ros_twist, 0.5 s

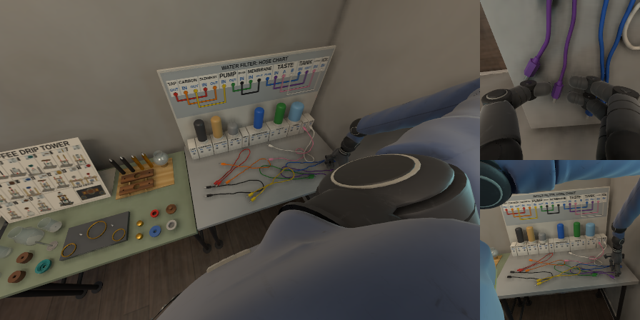R 287 -890 15, -2 -3 -100, 90 -45 0, 26, tips 0 -25 159, 15 23 161, -15 23 160. Base. Head -34 52. Camera 114 -54 905, 51 -35 -79, -57 -82 -1

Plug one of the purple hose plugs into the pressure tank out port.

twist: {linear: {x: 0.001, y: 0.001, z: -0.025}, angular: {x: 0.00, y: 0.00, z: 0.00}}
gripper: {position: 0.026}
thumb: {thumb_x: 0.000, thumb_y: 0.000, thumb_z: 0.000}
index: {index_x: 0.000, index_y: 0.000, index_z: 0.000}
middle: {middle_x: 0.000, middle_y: 0.000, middle_z: 0.000}
cmd_vel: {linear: {x: 0.000, y: 0.000}, angular: {z: 0.000}}
head: {pan: 0.00, tilt: 0.00}
